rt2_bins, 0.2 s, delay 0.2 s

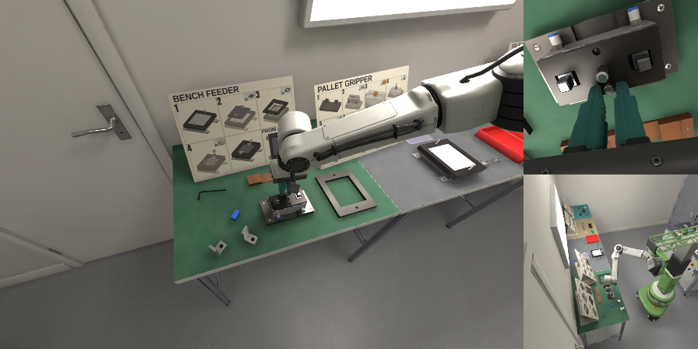R 816 -32 71, 0 0 -100, 19 98 0, 14. Base. Head -22 51. Camera 514 167 576, 59 -23 -77, -37 -93 0

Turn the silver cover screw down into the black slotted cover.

0 126 131 128 129 128 212 255 128 128 128 128 128
